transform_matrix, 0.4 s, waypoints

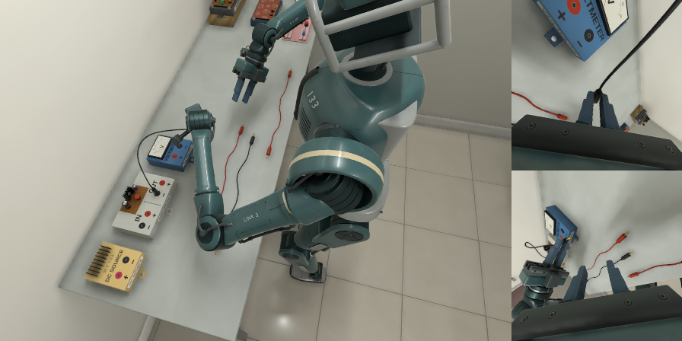R 373 -154 152, 27 59 -76, -53 -56 -63, 36. L 489 -46 112, 36 -51 -78, 54 -57 62, 12. Base. Camera 97 526 909, 17 -48 -86, -97 -26 -5
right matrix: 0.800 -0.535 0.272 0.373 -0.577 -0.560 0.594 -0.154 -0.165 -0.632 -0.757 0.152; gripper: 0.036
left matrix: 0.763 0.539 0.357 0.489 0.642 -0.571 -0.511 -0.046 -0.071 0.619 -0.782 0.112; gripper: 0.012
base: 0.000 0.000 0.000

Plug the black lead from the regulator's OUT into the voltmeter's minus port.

right matrix: 0.800 -0.535 0.272 0.373 -0.577 -0.560 0.594 -0.154 -0.166 -0.632 -0.757 0.152
left matrix: 0.744 0.269 0.611 0.508 0.556 -0.757 -0.344 -0.020 0.370 0.595 -0.713 0.117; gripper: 0.000
